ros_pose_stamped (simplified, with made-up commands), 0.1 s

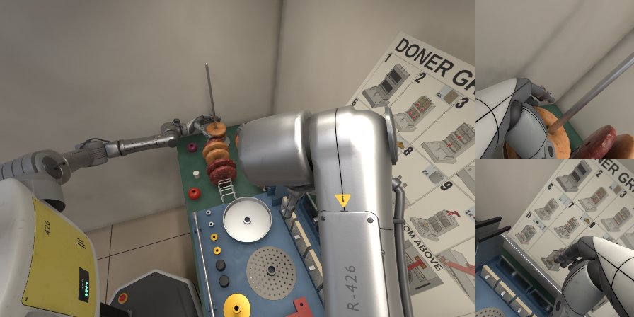R 620 -169 511, 0 0 -100, 100 0 0, 104, tips 9 -10 133, 25 112 135, 7 113 135, -11 113 131. L 684 543 126, 72 -67 -19, -68 -73 0, 104, tips 8 15 130, 25 -116 133, 7 -130 124, -11 -127 126. Base. Camera 400 -318 899, 28 60 -75, 88 -46 -4
right_pose: {position: {x: 0.6203, y: -0.1693, z: 0.5105}, orientation: {x: -0.707, y: -0.707, z: 0.001, w: 0.001}}
right_gripper: {position: 0.1037}
right_thumb: {thumb_x: 0.0088, thumb_y: -0.0101, thumb_z: 0.1330}
right_index: {index_x: 0.0249, index_y: 0.1122, index_z: 0.1349}
right_middle: {middle_x: 0.0065, middle_y: 0.1126, middle_z: 0.1353}
right_ring: {ring_x: -0.0114, ring_y: 0.1134, ring_z: 0.1311}
left_pose: {position: {x: 0.6842, y: 0.5425, z: 0.1261}, orientation: {x: 0.718, y: -0.282, z: 0.593, w: 0.232}}
left_gripper: {position: 0.1037}
left_thumb: {thumb_x: 0.0082, thumb_y: 0.0151, thumb_z: 0.1303}
left_index: {index_x: 0.0245, index_y: -0.1159, index_z: 0.1326}
left_middle: {middle_x: 0.0068, middle_y: -0.1298, middle_z: 0.1238}
left_ring: {ring_x: -0.0113, ring_y: -0.1272, ring_z: 0.1256}
base: {forward: 0.0000, left: 0.0000, turn_left: 0.000}

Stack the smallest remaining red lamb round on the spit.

right_pose: {position: {x: 0.6199, y: -0.1697, z: 0.5107}, orientation: {x: -0.707, y: -0.707, z: 0.002, w: 0.001}}
right_thumb: {thumb_x: 0.0088, thumb_y: -0.0099, thumb_z: 0.1331}
right_middle: {middle_x: 0.0065, middle_y: 0.1127, middle_z: 0.1354}
right_ring: {ring_x: -0.0111, ring_y: 0.1137, ring_z: 0.1313}
left_pose: {position: {x: 0.6792, y: 0.5453, z: 0.1274}, orientation: {x: 0.718, y: -0.282, z: 0.593, w: 0.232}}
left_thumb: {thumb_x: 0.0075, thumb_y: 0.0190, thumb_z: 0.1280}
left_index: {index_x: 0.0245, index_y: -0.1213, index_z: 0.1297}
left_middle: {middle_x: 0.0070, middle_y: -0.1336, middle_z: 0.1209}
left_ring: {ring_x: -0.0113, ring_y: -0.1232, ring_z: 0.1256}
base: {forward: -0.0002, left: 0.0000, turn_left: 0.000}
